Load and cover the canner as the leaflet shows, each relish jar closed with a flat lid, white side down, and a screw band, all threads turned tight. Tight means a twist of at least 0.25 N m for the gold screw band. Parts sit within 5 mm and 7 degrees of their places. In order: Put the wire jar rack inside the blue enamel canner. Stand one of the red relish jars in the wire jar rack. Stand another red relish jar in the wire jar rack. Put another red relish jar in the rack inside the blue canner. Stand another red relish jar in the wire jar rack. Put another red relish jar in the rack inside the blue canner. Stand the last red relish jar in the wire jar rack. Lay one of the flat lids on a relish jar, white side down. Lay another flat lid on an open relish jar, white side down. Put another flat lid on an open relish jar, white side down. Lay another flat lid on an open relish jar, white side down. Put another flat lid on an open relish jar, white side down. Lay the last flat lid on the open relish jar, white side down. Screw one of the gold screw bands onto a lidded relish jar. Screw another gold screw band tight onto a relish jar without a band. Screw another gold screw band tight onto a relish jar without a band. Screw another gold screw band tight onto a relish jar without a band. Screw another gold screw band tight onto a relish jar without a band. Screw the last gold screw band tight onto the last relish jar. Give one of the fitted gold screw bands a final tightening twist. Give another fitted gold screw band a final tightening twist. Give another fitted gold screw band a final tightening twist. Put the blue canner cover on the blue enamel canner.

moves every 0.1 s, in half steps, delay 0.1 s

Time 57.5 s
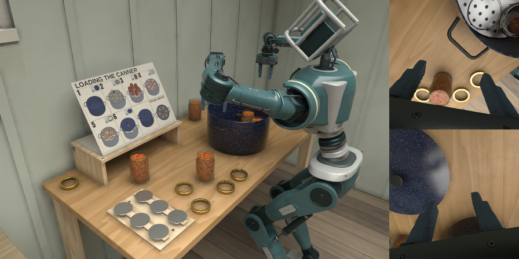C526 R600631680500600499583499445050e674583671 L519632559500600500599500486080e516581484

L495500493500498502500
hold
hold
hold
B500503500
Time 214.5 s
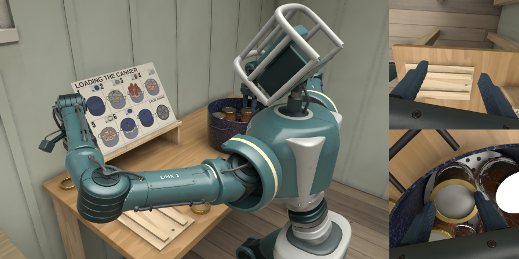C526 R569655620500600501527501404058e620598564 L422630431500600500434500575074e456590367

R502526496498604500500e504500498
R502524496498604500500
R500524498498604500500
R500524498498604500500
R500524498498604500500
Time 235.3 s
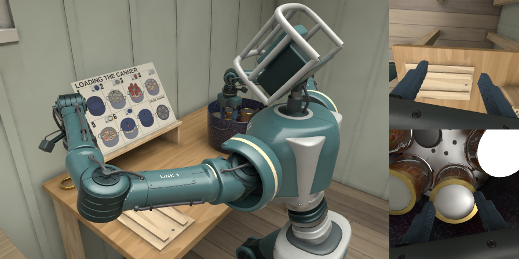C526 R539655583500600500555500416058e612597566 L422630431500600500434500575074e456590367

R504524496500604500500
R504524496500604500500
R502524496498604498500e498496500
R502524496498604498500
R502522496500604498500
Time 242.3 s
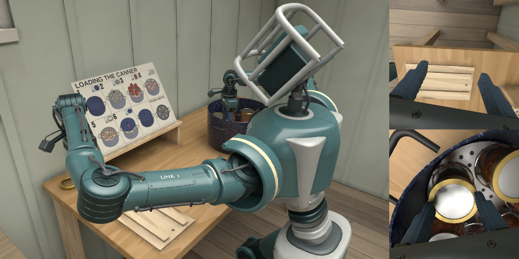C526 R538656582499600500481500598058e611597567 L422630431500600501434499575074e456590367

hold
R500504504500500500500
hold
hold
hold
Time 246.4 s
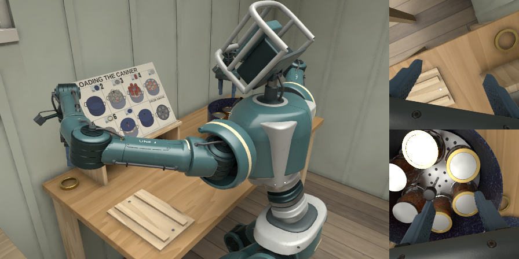C526 R538631606500600500417500556058e608592585 L397638472489599498481500598090e439588406

L431534599502574518500
L431536601504576519500
L431538601506574517500
L443544587507562515500
L457554566507548511500
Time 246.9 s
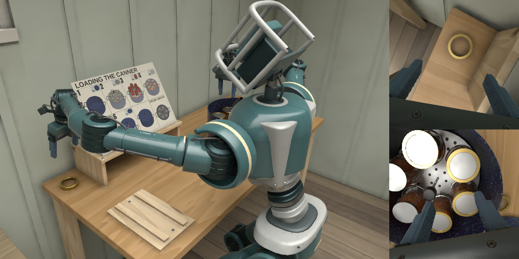C526 R538631606500600500417500556058e608592585 L378648499477597512549500587090e437593431

L474570538505528507500
L488586519504512504500
L495592508e501540510
L498588502e503534508
L498572500
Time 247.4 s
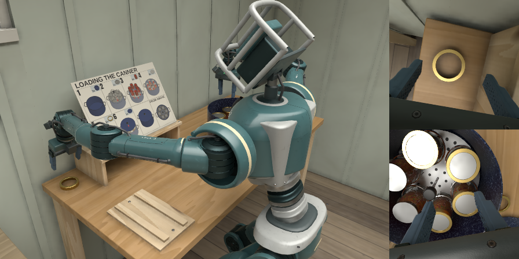C526 R538631606500600500417500556058e608592585 L374670506476595519564500577090e438605442

L498550500
L500524500
hold
L500500500
hold
L500502500
L496514496
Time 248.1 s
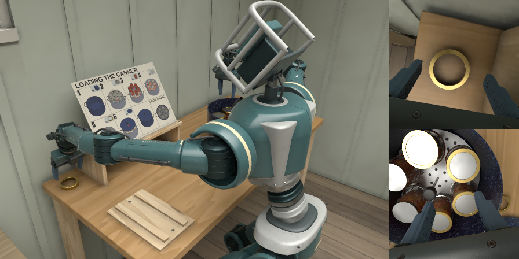C526 R538631606500600500417500556058e608592585 L374679506476595520564500577090e438611444

L493526493
L494540495
L498550498
L500542500
L500530500
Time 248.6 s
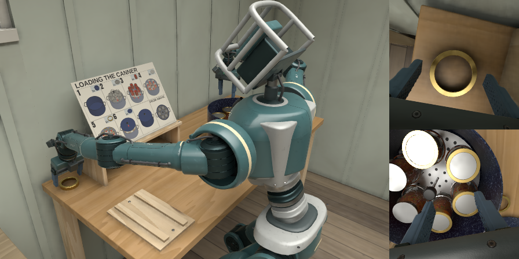C526 R538631606500600500417500556058e608592585 L373688505476595519564500577090e440616446

L500514500
L500504500
hold
L500500500500500500472
hold
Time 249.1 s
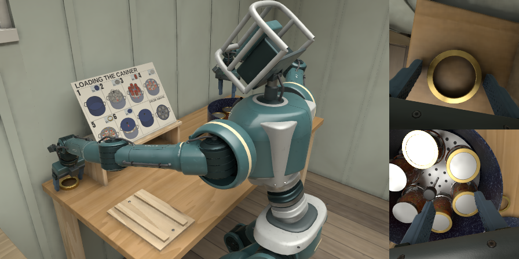C526 R538631606500600500417500556058e608592585 L373692505476595519564500577090e440619447

hold
hold
hold
hold
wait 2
L500480498
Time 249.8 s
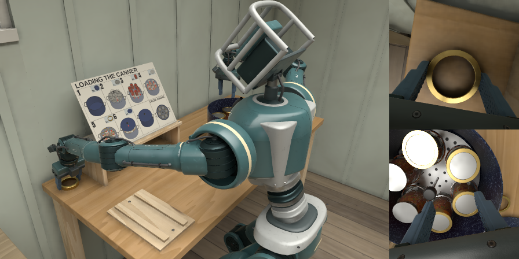C526 R538631606500600500417500556058e608592585 L373692505476595520564500577072e440619447

L502454496
L511422493
L523400488500498500500e480432442
L538388478500496500500e483424428
L553392471498496498500e494430423
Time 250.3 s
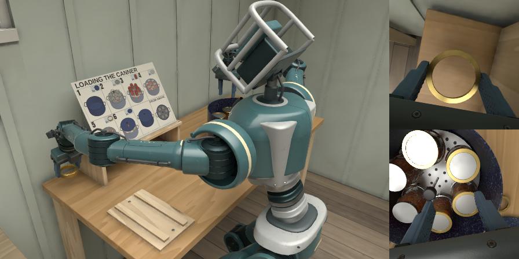C526 R538631606500600500417500556058e608592585 L378669502475595519563501578072e436604433

L564398466500494498500
L574410463500492498500
L591432461498492498500
L607456459498490498500
L617478462498490500500e515478435
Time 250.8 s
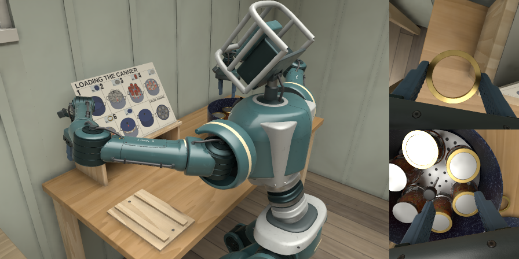C526 R538631606500600500417500556058e608593585 L400648492474595518557500582072e437592412

L622488466498488500500
L623490475498488498500
L626490483500488498500
L630492491500486498500
L625492501498486498500e497474526
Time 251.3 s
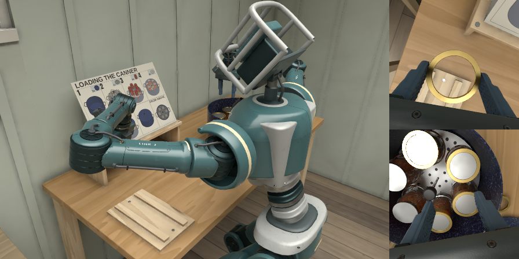C526 R538631606500600500417500556058e608593585 L431645486472595515548500588072e440589404

L628492511498488498500e496464554
L627492519498488500500e496460576
L624492529500488500500
L621490539500488500500
L620490547500488498500
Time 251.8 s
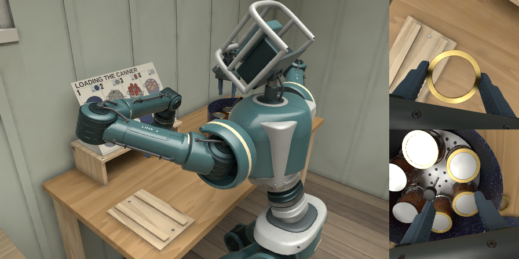C526 R538631606500600500417500556058e608592585 L465642491470595512537500593072e439580420

L619492555500488498500e540460637
L614492562500488498500e556464637
L609490570500488498500e567474630
L605492573500488498500e576484619
L601492577502490498500
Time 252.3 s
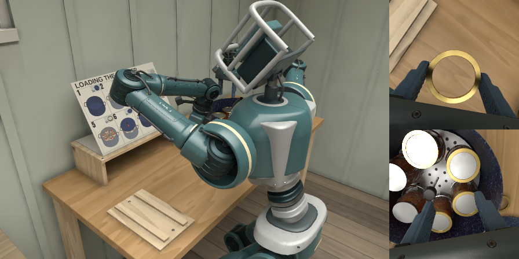C526 R538631606501600500417500556058e608592585 L499639509470595507524501597072e457570463

L594492580502490500500
L584492579500490500500
L564494563500494498500
L542496543502496498500
L522498522
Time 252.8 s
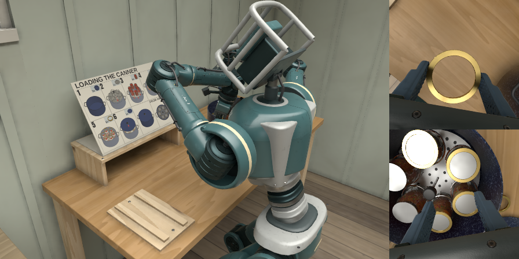C526 R538631606500600500417500556058e608593585 L518637526469595504517501599072e474570480

L507500509
hold
hold
hold
B500498500
B500495500
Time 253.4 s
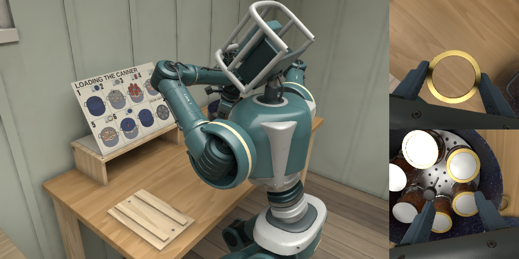C526 R538631606500600500417500556058e608593585 L520637528469595505516500599072e477571482

B500492500
B500488500
B500484500
B500481500
B500479500
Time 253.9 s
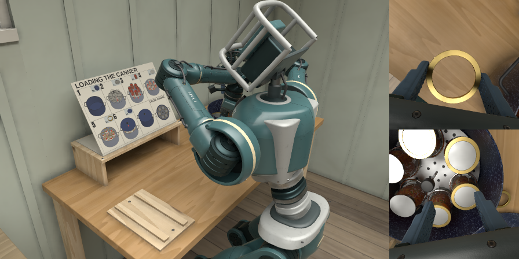C526 R543631612500600500417500556058e613593590 L525637533469595505516500599072e482571488

B500476500
B500473500
B500471500
B500468500
B500466500
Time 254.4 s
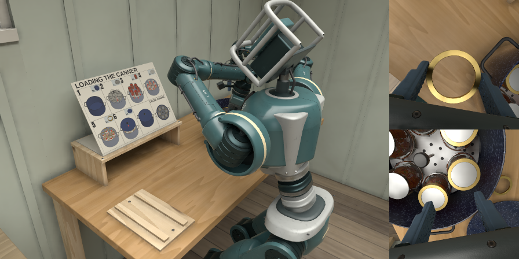C526 R553631623501600500417500556058e623593602 L534637545469595505516500599072e492571500

B500465500
B500464500
B500464500
B500462500
B500462500
